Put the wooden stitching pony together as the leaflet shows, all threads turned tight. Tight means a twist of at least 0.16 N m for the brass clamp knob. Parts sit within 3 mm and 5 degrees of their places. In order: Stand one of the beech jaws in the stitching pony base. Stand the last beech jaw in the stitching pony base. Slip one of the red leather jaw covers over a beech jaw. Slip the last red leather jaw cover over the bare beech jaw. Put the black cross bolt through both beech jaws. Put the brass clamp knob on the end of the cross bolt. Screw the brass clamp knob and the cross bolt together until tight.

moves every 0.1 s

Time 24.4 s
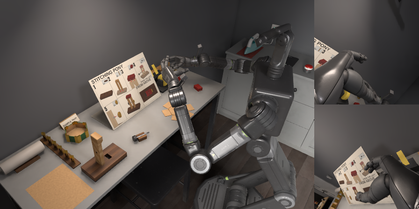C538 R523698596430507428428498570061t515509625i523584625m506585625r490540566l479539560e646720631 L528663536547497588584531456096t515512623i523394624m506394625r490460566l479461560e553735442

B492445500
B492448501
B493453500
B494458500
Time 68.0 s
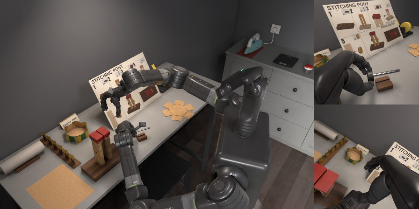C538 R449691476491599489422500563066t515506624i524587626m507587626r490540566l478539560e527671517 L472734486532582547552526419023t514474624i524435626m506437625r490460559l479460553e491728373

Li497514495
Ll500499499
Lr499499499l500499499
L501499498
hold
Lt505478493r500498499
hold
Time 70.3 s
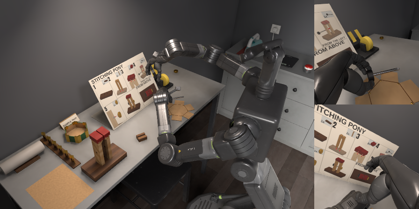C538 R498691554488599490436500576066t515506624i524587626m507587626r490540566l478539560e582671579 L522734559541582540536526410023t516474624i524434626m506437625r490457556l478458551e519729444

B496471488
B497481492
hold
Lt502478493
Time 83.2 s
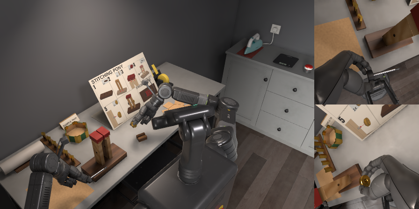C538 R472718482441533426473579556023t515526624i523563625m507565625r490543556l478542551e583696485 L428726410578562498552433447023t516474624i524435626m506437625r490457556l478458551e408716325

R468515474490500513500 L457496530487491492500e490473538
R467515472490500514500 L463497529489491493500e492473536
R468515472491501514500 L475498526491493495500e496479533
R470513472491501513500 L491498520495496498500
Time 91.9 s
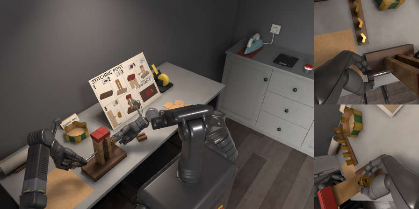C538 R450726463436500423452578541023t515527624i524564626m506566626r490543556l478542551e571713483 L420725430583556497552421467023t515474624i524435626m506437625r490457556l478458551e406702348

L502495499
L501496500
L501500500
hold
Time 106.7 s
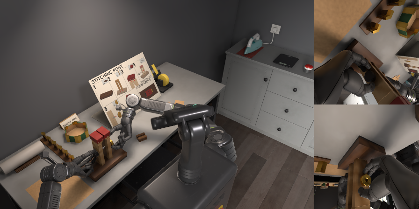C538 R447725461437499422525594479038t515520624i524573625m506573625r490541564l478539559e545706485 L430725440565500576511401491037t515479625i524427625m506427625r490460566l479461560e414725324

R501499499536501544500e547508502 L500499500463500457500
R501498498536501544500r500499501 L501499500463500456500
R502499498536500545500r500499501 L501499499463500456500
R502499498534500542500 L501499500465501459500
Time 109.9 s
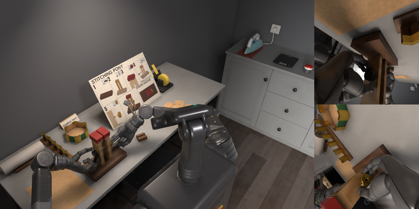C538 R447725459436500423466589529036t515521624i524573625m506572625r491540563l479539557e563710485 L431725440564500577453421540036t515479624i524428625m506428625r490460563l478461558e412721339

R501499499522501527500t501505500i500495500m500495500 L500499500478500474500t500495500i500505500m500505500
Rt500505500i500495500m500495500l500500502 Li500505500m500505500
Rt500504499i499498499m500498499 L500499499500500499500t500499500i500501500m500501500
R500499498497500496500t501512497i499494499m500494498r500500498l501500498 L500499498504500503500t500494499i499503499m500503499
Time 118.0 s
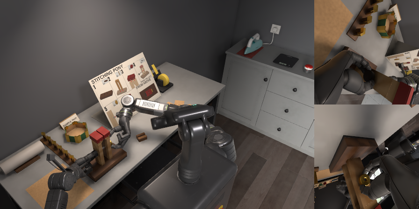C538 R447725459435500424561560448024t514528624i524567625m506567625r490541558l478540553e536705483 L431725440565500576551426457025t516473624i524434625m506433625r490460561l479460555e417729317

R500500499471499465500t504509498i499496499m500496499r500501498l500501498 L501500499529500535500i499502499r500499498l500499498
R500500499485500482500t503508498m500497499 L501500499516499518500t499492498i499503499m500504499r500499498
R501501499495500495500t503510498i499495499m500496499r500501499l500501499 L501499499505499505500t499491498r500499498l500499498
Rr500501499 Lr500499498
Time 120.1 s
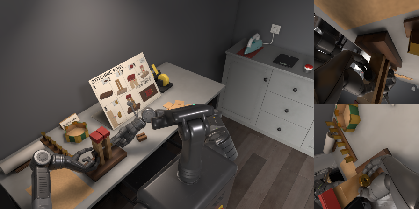C538 R447726459436500423455581537034t515522624i524571625m506571625r490540563l478539558e568712484 L431725441564501577444432547034t515478624i524429625m506428626r490460565l479461558e413720344

R500499499t500504500i500496500m501495500 L500500499t500495500i500505500m500505500
Rt500501500i500499500m501500500 L500499499501500500500t500497499i499501500m500501499r500500499
R500500498492500490500t501511498i499495499m500495498r500500499l501500499 L500499499509499510500t500489497i499504499m500504498r500500497l500500498
R500500499478500474500t502520494i499491497m499491496r500500497l501500497 L500499499522499526500t501482495i499508498m500508497
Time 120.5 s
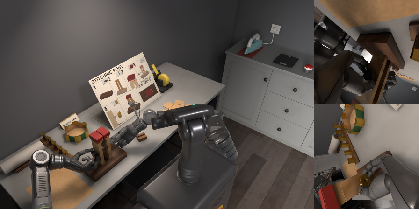C538 R447726459436500424455581538027t515525624i524568625m507567625r490540566l479539560e568712484 L431725441564500577444432547026t516473624i524432625m506432625r490460565l479461559e413720344

R500499500467500461500 L500499498533500539500r500500497l501500497
R499499500463500456500t503519494i499491497m500491497r500500497l501500497 L500500498536500544500t500487497i499509498r500500497
R499500500463499455500t503520494i499490498r500500497e456485503 L500500498537500545500t500490497i499507498m500506498r500500497l501499497e501507462
R500500500463499455500t503522494i498489498m500490497r500500497l500500498 L500500498537500545500t500489497r500500497
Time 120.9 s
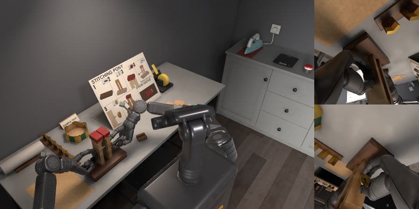C538 R447725459436499424509599492024t514527624i524566624m506566624r491540562l479539556e554706486 L431725441564500577495400505025t516472624i524433625m506433625r490460561l480461555e412723331

R500500500463500455500i498490498r500500497l500500498 L500500498537500544500t500488497r500500497l500500498
R500500499462500455500t504519494i499492497m499491497r500500497l500500498 L500500499537500544500l500500498
R500500499463500455500t504515496i499494498m499493498l500501498 L500500499537500544500r500499497l500500498
R500500499463499455500t504512497i499496499m500495498r499501498l500501498 L500499499538500545500l500499498
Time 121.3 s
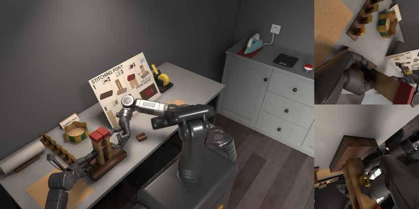C538 R447726459435500424561561448024t513527624i524566625m506566625r491540558l479540553e536705483 L431726440565500576551425457025t516473624i524433625m506433625r491460558l479460553e417729317

R500500499470499464500t502506499i500498500m500497499r500501500l500500499 L501499498530500536500t500494498i500503499m500503499r500500499l500500499
R500500499484500481500t499500500i500499500m500499500r500500501l500499501 L500499498516499519500t500501500i500501500m500501500r500501502l500500501
R501500499503500504500t499499500i500500499m500501500 L500499499497499496500i500499500m500499500e497497501
R501500499521500525500t500499500i500501500e523492512 L501499500479499474500t500501500i500498500m500498500
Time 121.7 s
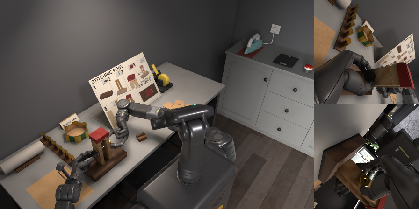C538 R446726459436500423574528438027t512525624i524567625m506567625r491540559l479539553e528707479 L431726440564500576568455443027t516475624i524432625m506433625r491460559l479460553e421733313

R502499500532500539500t501499500i500502500m500502500 L501499500467500461500t500501500i500497500m500497500
R502498500536500544500t501498500i500503501m500502500 L501498500463500456500t500502500i500497500m500497500
R502499500537500545500t500496500i500503500m500504500 L501499500462500455500t500502500
R501499499537500544500t500497500 L501499500463500456500
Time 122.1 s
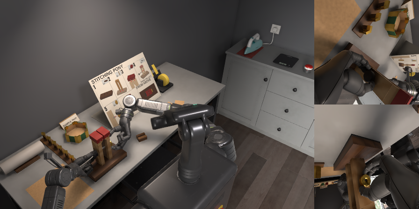C538 R446726459436499423539586466032t513523624i524570625m506570625r491540559l479539554e544705485 L431726440564500577527406478033t516477624i524429625m506429625r491460559l479460553e415726323

R502499499538500544500t501498500r500500502l501500502e546504505 L500498500463501456500t500502500i500499500m500498500r500500502l500501502
R502498498537500544500i500501500r500500504 L501498500463501456500r500501503l501502503
R502498498537500544500i500501500r500500504l500500502 L501499500463501455500r499499504l500501505
R501499498536500544500t501500500i500501500r499501503l500500502 L501499499463500456500r499499504
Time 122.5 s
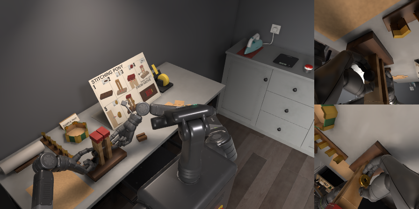C538 R447726459436500423479596518036t514521624i524572625m506572625r491540562l479539556e562708485 L431725440564500577466411529036t516478624i524428625m506427625r490460562l479462556e412721338

R501499499528500534500t501505500i500496500m500495500r499500504l500500504 L500499499471500466500t499496500i500504500m500505500r500499504l500499503
R501499499515501518500r500500503 L500499499485500482500
Ri500496500m500495500 Li500504500m500505500
R499499498499500500500i500499500m500499500 Lt500499500i499500500m500501500
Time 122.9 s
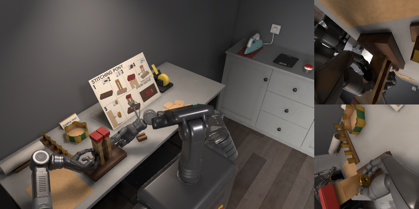C538 R447725459436500423452577541028t515525624i524568625m506568625r490540566l479539559e569712483 L431726441564500577441436549028t515475624i524431625m506432625r490459566l479461559e413720345

R500500498491500490500t501512497i499494499m500494498r500501498l500500499 L500499499508500510500t501488497i499505499m500506498r500500498l500500499
R500500499478500475500t502523493i499490497m500490496r500500497l501500497e480487507 L501499499521500526500t502476493i499511497m499511496r500500497l500500497
R499499499469500463500t503524492i499489497m500489496r500500497 L501499499532500538500t502475491i499513496m499512495l501500497
R499499499465500457500t503523493r500500497l501501497 L500500498536500543500t502477492i498514496m500513495r499500497
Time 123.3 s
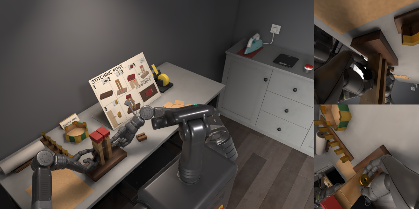C538 R447726459436499423477595519024t514527624i524566625m506566625r490540563l479539557e563708485 L431725441564500577464412530024t516472623i524433625m506433625r491459563l479461557e412721338

R499499499464500456500t503520495m499491497r500500497 L500500498536500543500t501479494i498512497m500512496r499500497l501499498
R500500500463500456500t503518495i498492498m499492497r500500497l500500498 L500500499536500543500t501481494i498511497m500510496r500500497l500500498e504509463
R500500500464499457500t504516496i499493499m500493498r500500497l500500498 L500499499535500542500t500482495i499509498m500509497r500500497l500500498
R500500499464499457500t504513497i499495499m500494498l500500498 L501500499535500543500t500486496i499507498m500507497l500500498
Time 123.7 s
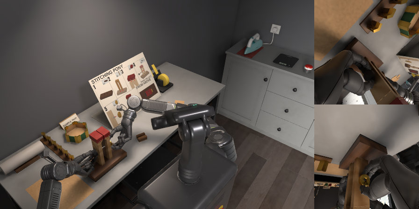C538 R447725459435499424535589470024t513527624i524566625m506566625r490540560l479540554e545705485 L431725440564500577523404481024t516472624i523433625m506434625r490460560l479460554e414725324

R500499499472499466500t504511498i499496499m500495499r500501497l500501498 L501499498528500533500t499488497i499506499m500506498r500499497l500499498
R500500499485500482500t504508498i499497499m500496499l500501498 L501499498515500518500t499490498m500505499l500499498
R500500499495500494500t503507499m500497499 Li500505499r500499498
Rt503506499i500497499r499501499l500501499 Lt499493498i500504499m500504498r500499499l500499499
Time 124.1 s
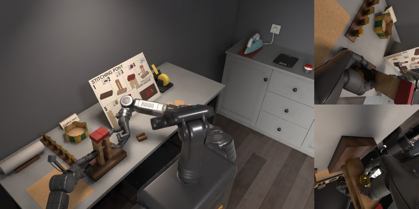C538 R446725459436500423559563450025t514526624i523567625m506566625r491541557l479541552e536705483 L431725440565500576550424458025t515473624i524433625m506434626r490459557l478459552e417729317

Rt503507499 Lt498494498i500503499m500503498l500499499
Rt503508498r499502499 Lt498495499m500503499r499499499
Rt503509498 Lr499499500l500500501
Ri499497499 L499499500t499491498i499504499m500504499l501500501
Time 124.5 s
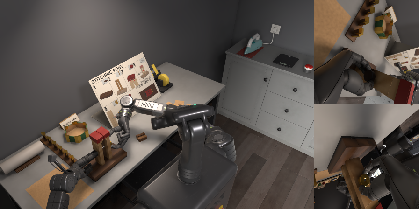C538 R446725459436500423559563450025t514526624i524567625m506566625r490543556l478542551e536705483 L431725440564500576549423459026t514474624i524433625m506433625r490458556l478458551e417729317

Rt503511497i499495499m500496498 Lt500491498l501500500
Rt503512497m500495498 Lt500491498
Rt503512497 Lr500499499l500500499
Rt503513497i499494498m500494498
Lt500492498
Rt503510498i500496499m500496499 Lt500494499i500503500m500503499
Rt501503500i500499500m500499500 Lt500498500i500501500m500501500
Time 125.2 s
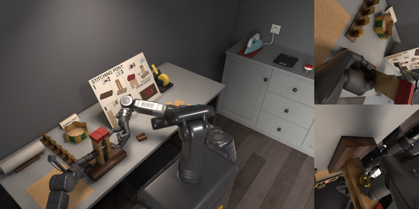C538 R446725459436499423559563450025t514526624i523567625m506566625r490543556l478542551e536705483 L431725440564500576549423459025t514473624i524433625m506433625r490457556l478458551e417729318

R501500499503500503500t500499500i500501500m500501500 L500499499497500497500t500501500i500499500m500499500
R501500499515500517500t500499500i500502500m500501500e518496506 L500499499486500483500t500501500
R501499499527500532500t500499500i500502500m500502500 L500499500473500468500t500502500i500498500m500498500
R502498499534500541500t500498500i500503500m500503500 L501499500466500459500t500502500i500497500m500497500
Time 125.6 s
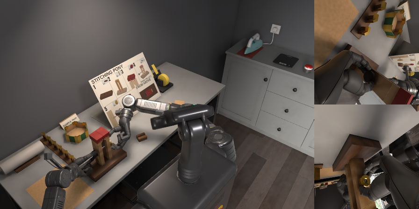C538 R446726459436500423543582464029t514524624i523569625m506568625r490543556l478542551e542704485 L430726440564500577531408474029t514476624i524431625m506432626r490457556l478458551e415726322

R502499499536500543500t500497500i500503501m500504500 L502499500464500457500t501503500i500497500m500497500
R502498499536500543500i500502500m500502500 L502498500464500457500m500497500r500501501l500500501
R501498499536500543500t500499500i500501500m500502500r500500501l500500501e542509499 L501498500464500457500i500499500m500497500r500502504l500500503
R501499499536500543500i500501500r500499502 L500499499464501457500i500499500r500503506l500501503
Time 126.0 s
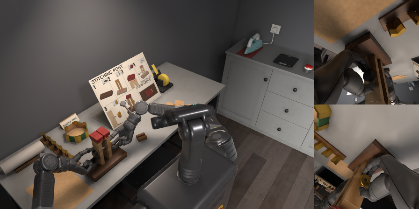C538 R447726459436500423485598512035t514521624i523571625m506571625r490543556l478542551e560708486 L430725441564500577471407524035t514479624i524429625m506428626r490458558l478458552e412721336

R501499499533500539500t501503500i500498500m500497500r500497510l501497508 L500499499467501461500t501496500i500502500m501504500r500502508l501503508
R501499499521501526500t501505500i500495500m500495500 L501499499479501475500t501495500i500505500m501505500l501502506
Rm500495500r500499506 L501499499492500490500t500495500m500506500
Rt501504500i500495500m500495500 Lt500496500i500505500m500506500r500500501
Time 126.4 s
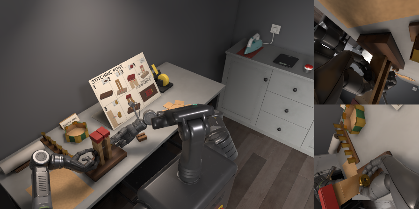C538 R447726459436500423452578540028t515525624i523568625m506567625r490540566l479539559e569712483 L431726441565500576442436549028t515475624i524432625m507431626r490460565l478461559e413720345

Rt500499500i501500500m500495500 Lt500499500i500501500m500501500
Rt501512497i499494498m500494497r500500499l500501499 L500499499501500501500t501486496i499506498m500506497r500500499l501500499
R500499499499500498500t503526492i498488496m499489495r500500497l500500498 L500499499502500503500t503472490i498512496m499512494r500500497l501500497
R501498499496500494500t503528490i498488496l501500497 L500499499510500512500t504465485i497517494m499517492
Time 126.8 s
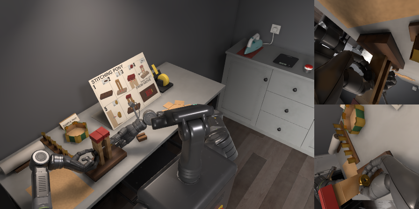C538 R447726459436500423453579540024t515526624i523566625m506565625r490540565l479539558e569712484 L431726441565500576442434549024t515472624i524433625m506433625r490460564l479461558e413720345

R501499499492500490500t502525492i499489497r500500497l501501497 L500499499518500522500t503467486r500500497l501500497
R500499499490500488500t503525491i499487496m500488495r500500497 L500499498522500527500t503467486i498519494m500518493r500500497
R500499499490500489500t503527490i498486496m500487494r500500497l500500498 L500499498522500526500l500500498
R500499499494500493500t504528490r500500497l500500498 L500499498515500517500r500500497l500500498
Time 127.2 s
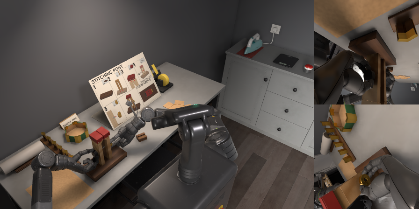C538 R447725459436500424465589529023t514527624i524566625m506565625r490540561l479540555e566710485 L431725441564500576468409527023t516472624i524434625m507433625r490460561l479461555e412721338

Rt504528490i497486496r500501497l500500498
Rt504529489m500486494r500501497l500501498 Lr500499497l500499498
Rt504530488i498485495l500501498
Rt504531488r500501498
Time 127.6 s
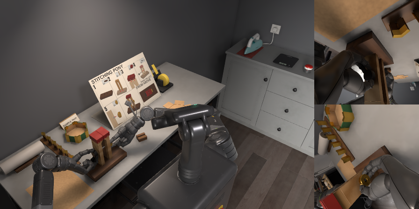C538 R447725459436500424467590528023t514527624i524565625m506565625r490541558l478541552e565710485 L431725440564500576474406522023t516472624i525434625m507433625r490459558l479460552e412722336

R501499499498500497500t505532488i498484495m500485494l500501499 L500499499505500506500r500499499l500499499
R501499499494500492500t505532487r500501499l500501499 L500499499514500516500
R500499499491500489500t505533486m499484493r500502499 L500499498520500524500
R500499499489499488500i496484494 L500499498523500528500r500499499l500499499
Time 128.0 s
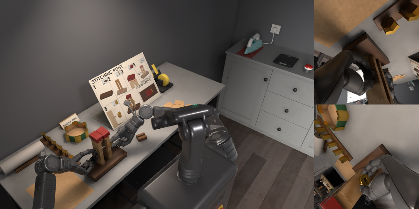C538 R447725459435500424475595521022t514528624i525565625m507565625r490542556l478542551e563709485 L431725441565500576492401507023t516472624i525434625m507433625r490459557l478459551e412723332

R500499499491500490500t506534486i496483494 L500499498519500523500
hold
L500499499
R501500500
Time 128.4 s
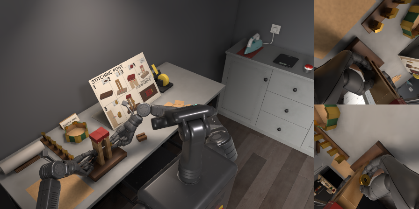C538 R447725459435500424484598513022t514528624i524565625m506565625r490543556l478542551e561708485 L431725440565500576512401490023t516472624i525434625m507433625r490458556l478458551e413725327

hold
hold
R500499500496500495500e496495502 L500500499509500511500e501501489
R500499500492500490500 L500500499519500522500
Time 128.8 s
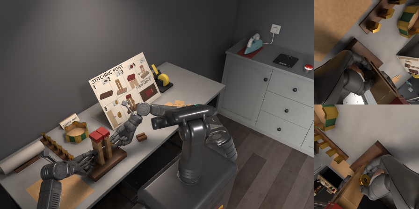C538 R447725459435500424488599510022t514528624i524565625m506565625r490543556l478542551e560708486 L431725441565500576521404483023t516472624i525434625m507433625r490458556l478458551e413725326

R500499499490499488500 L500500498523500528500
R501499499491499489500 L500499498522499526500
R501499499494500492500 L500499498514499517500
L500499498506500507500
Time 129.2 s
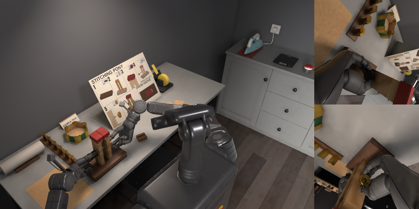C538 R447725459436500423501600499022t514528624i524565625m506565625r490543556l478542551e556706486 L431725440564500576547421461023t516472624i525434625m507433626r490458556l478458551e417728318

L500499499
hold
hold
hold
R500499500496500496500 L500499499509499510500
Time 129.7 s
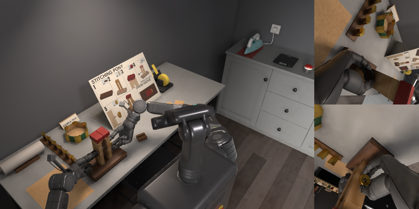C538 R447725459436500423501600499022t514528624i524565625m506565625r490543556l478542551e556706486 L431725440565500576547421460023t516472624i525434625m507433626r490458556l478458551e417729318

R500499500492500491500 L500499499517500521500
R500499499490500488500 L500500498522500527500
R501499499491500489500 L499499498521500525500
R501499499494500493500 L500500498514499516500
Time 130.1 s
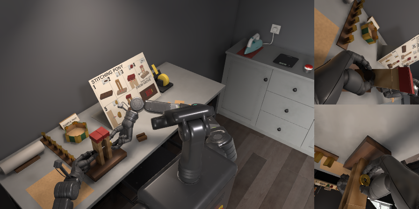C538 R447725459436500424515598487022t514528624i524565625m506565625r490543556l478542551e552706486 L431725440565500576567453443023t516472624i525434625m507433626r490458556l478458551e421733313

L500499499
L500499499501500501500
L500499499500500500500
hold
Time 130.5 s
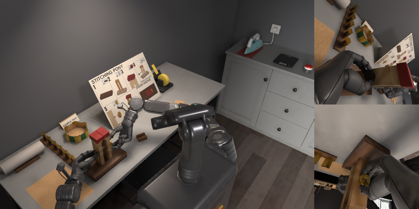C538 R447725459436500424517597485022t514528624i524565625m506565625r490543556l478542551e551705486 L431726440565500576570460441023t516472624i525434625m507433626r490458556l478458551e422733312

hold
Rt502518495i499491498m500492497 Lt502482495i498509498m499509497
Rt499500500i500499500m500499500 Lt501500500i500501500m500501500
Rt500499500i500501500m500501500 L500499499499500499500t500501500i500499500m500499500
R501499499502500502500t500499500i500502500m500501500 L500499500497500496500t500501500i500499500m500498500
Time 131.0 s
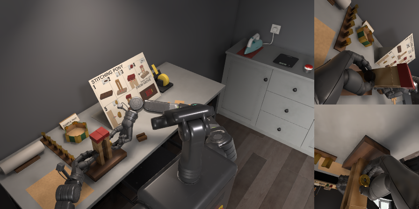C538 R447726459436500424517597485027t514525624i524567625m506566625r490543556l478542551e551705486 L431726440565500576570458441027t516475624i525432626m507432626r490458556l478458551e422733312

R501499499507500508500t500499500i500502500m500502500 L500498500485500482500t500501500i500498500e491491508
R501499499513500515500t500498500i500503500m500503500 L500498500472500467500t500502500i500497500m500498500
R501499499516500519500t501494500i500505500m500506500r500498504l500499503 L501498499465500459500t500505499i500494499m500496499r500500503l500502503
R501499499516500520500t501496500r500499504 L501499499463500457500t500505500i499496500r500501504l500501503
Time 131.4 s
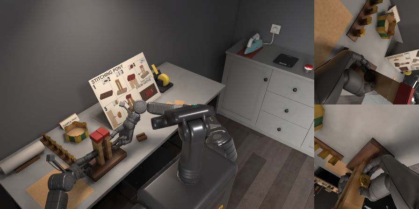C538 R447726459436500423496600503035t515521624i524571625m506571625r490542558l478541553e556707486 L431726440564500577540415466035t515478624i525428625m507428625r490458558l478459552e417729318

R501499499516500520500r500498507l501498506 L501499499463500456500t500503500i499498500r500503504l501502506
R501499499516500519500i499501500l501499503 L501498500463500456500r500501505l501500503
R501499499517500519500t500501500r500500503l500500503e517504498 L501498500463500456500t500499500r500500504l500500503
R501499499517500520500r500500502l500500502 L501498500463501456500r500499503l500500502
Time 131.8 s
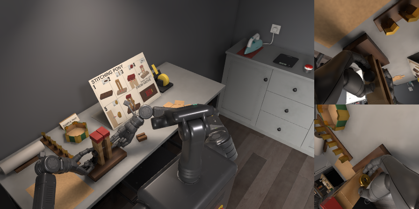C538 R447726459436500423470592526037t515520624i523573625m506573625r490541564l478540557e563709485 L430725440564500577481403516038t515480624i524427625m507427625r490460563l478460557e412723332

R501499499516500520500r500500502 L501499500463501456500r500500502
R501499499515500518500t500503500i500497500m501497500r500499502l501499502 L501499500466500459500t500498500i500503500m499503500r500500502l501501502
R501499499510500512500t500505500i500495500m501495500 L501499499478500474500t500496500i500505500m499505500
Ri500495500m500495500 Lt500496500i500505500
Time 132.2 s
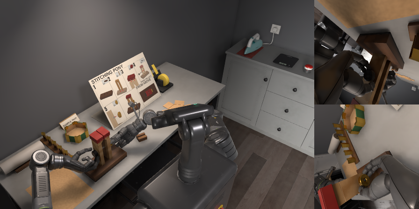C538 R447726459436500423451578540030t515524624i523569626m507569625r490540566l479539559e569712483 L431726441564501577442435549031t515477624i524430625m506430625r490460566l479461559e413720345

R500498499500500500500t500504500i500495500m500494500 L500499498t500496500i500505500m500505500
Rt500504500i500494500m500495500 Lt500497500i500505500m500505500
R500499499499500499500t500500499i500499500m500499500 Lt499500500i500501500m501500500
R500499499498500499500t501514496i499494498m499494497r500501499l500500499 L500499499503500503500t501488497i499506498m500505498r500500499l500500499
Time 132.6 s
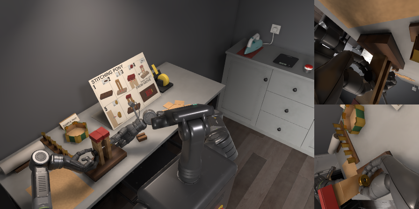C538 R447726459436500423452579540027t515525624i524567626m506566626r490540566l479539559e569712483 L430725440564500577442435549028t515476624i524433626m506433626r490460566l479461559e413720345

R501498499495500495500t503528491i498487496m499488495r500500497l500500497 L501499499510500511500t502474492i498512496m500511495r500500497l500500497
R501498499492500491500t505536485i498482493m499483492l501500497 L501499498518500521500t504465486i497518494m499517493
R501499499491500488500t505534486r500500497 L500499498522500527500r500500497l501500497
R500499499491500488500t505534486i498481493m500482492r500500497l501501498 L500499498522500527500t503467486i497519493m499518492r500500497
